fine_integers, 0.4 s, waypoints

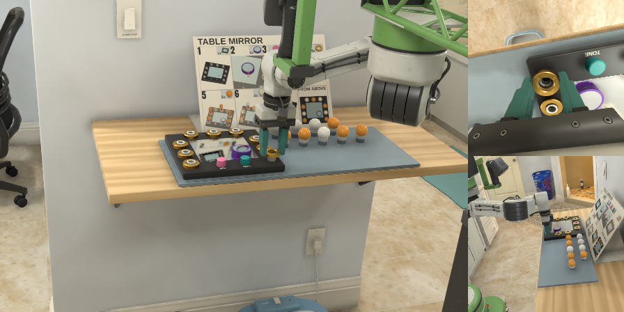R 713 106 61, 0 0 -100, -1 100 0, 40. Base. Camera -710 668 730, 87 -28 -41, -28 -96 5
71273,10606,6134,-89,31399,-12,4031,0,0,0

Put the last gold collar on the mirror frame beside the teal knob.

71311,10626,4770,-89,31400,-11,5531,6,4,0
